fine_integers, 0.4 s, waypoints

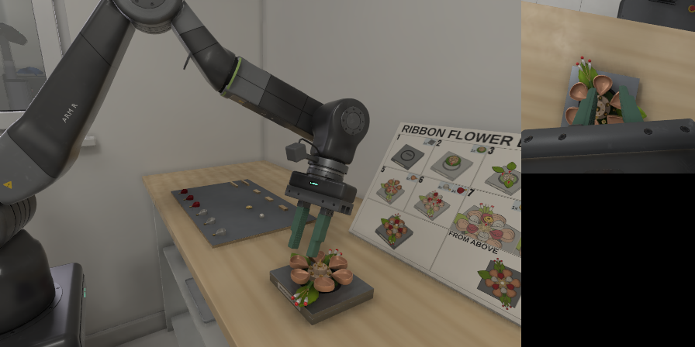R 530 -221 87, -40 -11 -91, -27 96 1, 30. Base. Camera 247 -601 346, 45 85 -27, 88 -47 -1
52981,-22149,8672,3719,-26892,729,2967,0,0,0

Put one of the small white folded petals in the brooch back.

51860,-14684,8663,15094,-24469,2202,2966,-10,-12,-2
